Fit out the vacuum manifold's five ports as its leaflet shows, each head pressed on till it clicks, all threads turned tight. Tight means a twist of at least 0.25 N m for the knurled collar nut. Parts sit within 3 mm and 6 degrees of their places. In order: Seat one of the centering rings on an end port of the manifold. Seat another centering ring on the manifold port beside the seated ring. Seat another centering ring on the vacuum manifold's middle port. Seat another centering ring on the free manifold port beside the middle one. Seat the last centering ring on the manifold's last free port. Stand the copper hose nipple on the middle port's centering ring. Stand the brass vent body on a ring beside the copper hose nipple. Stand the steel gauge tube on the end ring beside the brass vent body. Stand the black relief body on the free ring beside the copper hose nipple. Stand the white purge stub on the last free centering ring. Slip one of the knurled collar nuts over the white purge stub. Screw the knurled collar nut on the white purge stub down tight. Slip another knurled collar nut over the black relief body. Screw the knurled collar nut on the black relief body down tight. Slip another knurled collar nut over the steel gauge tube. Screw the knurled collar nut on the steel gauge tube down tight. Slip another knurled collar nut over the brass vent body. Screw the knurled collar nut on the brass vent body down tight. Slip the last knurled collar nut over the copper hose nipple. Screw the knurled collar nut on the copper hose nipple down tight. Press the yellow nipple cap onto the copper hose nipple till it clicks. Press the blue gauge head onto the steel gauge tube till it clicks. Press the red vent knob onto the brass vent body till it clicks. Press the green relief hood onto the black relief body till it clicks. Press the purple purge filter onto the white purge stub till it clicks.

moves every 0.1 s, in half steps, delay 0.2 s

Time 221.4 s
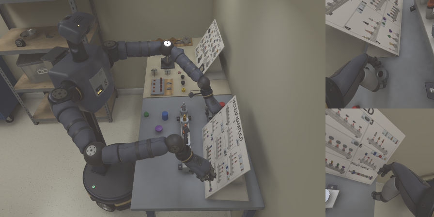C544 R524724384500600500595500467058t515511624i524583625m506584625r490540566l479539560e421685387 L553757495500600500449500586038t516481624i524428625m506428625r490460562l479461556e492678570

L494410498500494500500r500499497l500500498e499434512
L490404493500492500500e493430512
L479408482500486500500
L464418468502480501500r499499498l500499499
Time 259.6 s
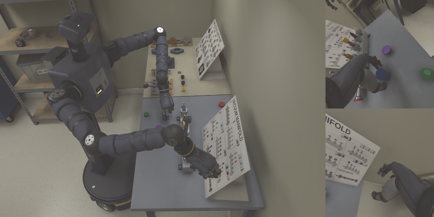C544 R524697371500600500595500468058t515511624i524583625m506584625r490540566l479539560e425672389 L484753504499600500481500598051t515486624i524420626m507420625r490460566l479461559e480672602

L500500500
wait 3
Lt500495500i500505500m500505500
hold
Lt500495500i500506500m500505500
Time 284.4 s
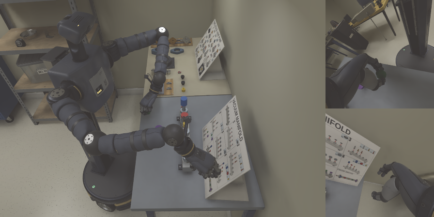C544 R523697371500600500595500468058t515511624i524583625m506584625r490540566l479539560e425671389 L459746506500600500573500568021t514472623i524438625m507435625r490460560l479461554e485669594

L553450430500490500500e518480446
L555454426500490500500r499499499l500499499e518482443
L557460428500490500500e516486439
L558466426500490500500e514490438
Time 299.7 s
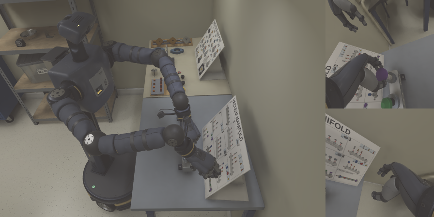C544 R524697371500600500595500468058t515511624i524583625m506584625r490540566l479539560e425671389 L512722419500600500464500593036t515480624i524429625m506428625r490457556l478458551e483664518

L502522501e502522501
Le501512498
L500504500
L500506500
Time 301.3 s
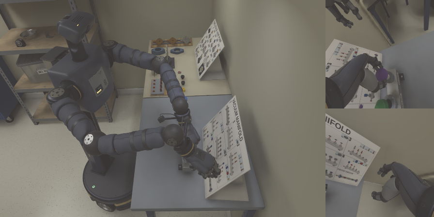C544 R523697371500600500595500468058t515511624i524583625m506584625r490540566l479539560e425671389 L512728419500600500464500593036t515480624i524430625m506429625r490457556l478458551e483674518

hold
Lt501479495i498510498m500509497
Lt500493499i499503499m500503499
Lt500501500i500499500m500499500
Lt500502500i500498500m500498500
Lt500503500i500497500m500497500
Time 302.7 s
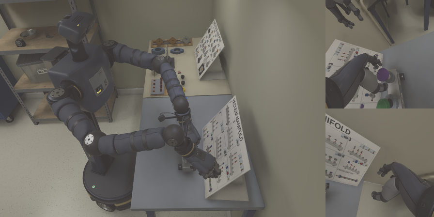C544 R524697371500600500595500468058t515511624i524583625m506584625r490540566l479539560e425671389 L512727419500600500464500593057t515489624i524418625m506418625r490460563l479460556e484674519

hold
L500494500r500500501l500500501
L497476500
L492454504500498500500
L470440517500494500500l501501501
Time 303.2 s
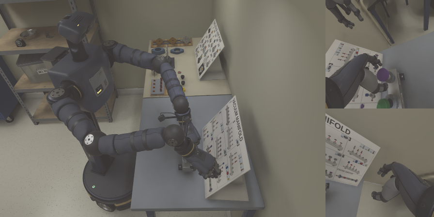C544 R524697371500600500595500468058t515511624i524583625m506584625r490540566l479539560e425671389 L512726419500600500464500593057t515490624i524418625m506417625r490460565l478460559e484674519

L446436532500490500500e518442546
L429446544500486500500e517440550
L417460550502484501500e512444551
L412470551502484501500
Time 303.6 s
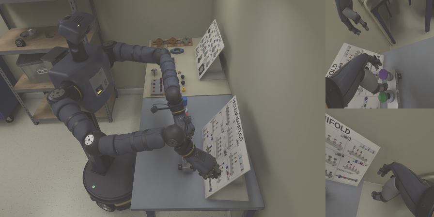C544 R524697371500600500595500468058t515511624i524583625m506584625r490540566l479539560e425671389 L504714423500600500459500591057t515490624i524418625m506417625r490460566l479461560e486665524

L410480550502484501500
L410486550502484501500
L409492552502484501500
L410500553502482501500e494470508
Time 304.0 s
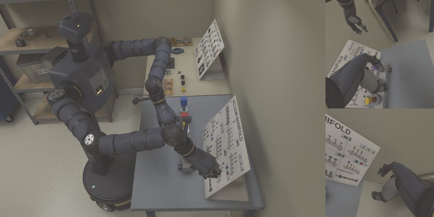C544 R524697371500600500595500468058t515511624i524583625m506584625r490540566l479539560e425671389 L485708434500600500448500585057t515490624i524418625m506417625r490460566l479461560e488655534

L416508549502484501500e493474500
L435520536502488501500e495488494
L458526523502492501500
L480518510
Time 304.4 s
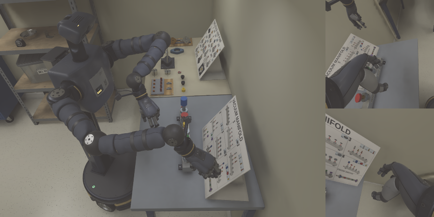C544 R524696371500600500595500468058t515511624i524583625m506584625r490540566l479539560e425671389 L466708445500600500438500579057t516490624i524418625m506417625r490460566l479461560e487649537

hold
hold
L499500502500500500500
hold
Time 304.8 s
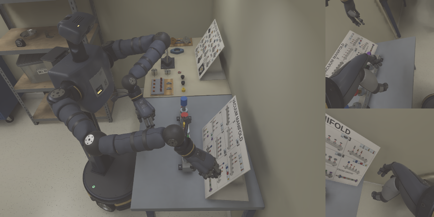C544 R524697371500600500595500468058t515511624i524583625m506584625r490540566l479539560e425671389 L462711447500600500436500577057t516490624i524418625m506417625r490460566l479461560e487649536

hold
hold
hold
L500500500
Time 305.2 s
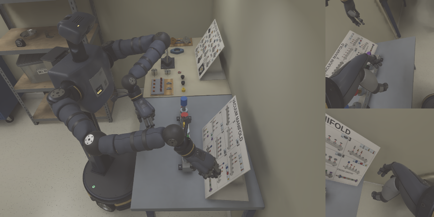C544 R524697371500600500595500468058t515511624i524583625m506584625r490540566l479539560e425671389 L462711447500600500436500577057t516490624i524418625m506417625r490460566l479461560e487649536

hold
hold
hold
hold
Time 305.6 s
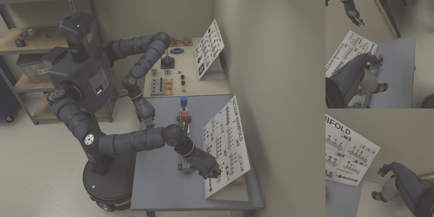C544 R524697371500600500595500468058t515511624i524583625m506584625r490540566l479539560e425671389 L462711447500600500436500577057t516490624i524418625m506417625r490460566l479461560e487649536

hold
hold
hold
hold
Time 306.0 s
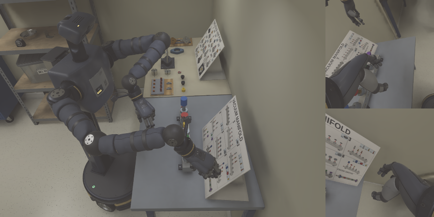C544 R524697371500600500595500468058t515511624i524583625m506584625r490540566l479539560e425671389 L462711447500600500436500577057t516490624i524418625m506417625r490460566l479461560e487649536

done
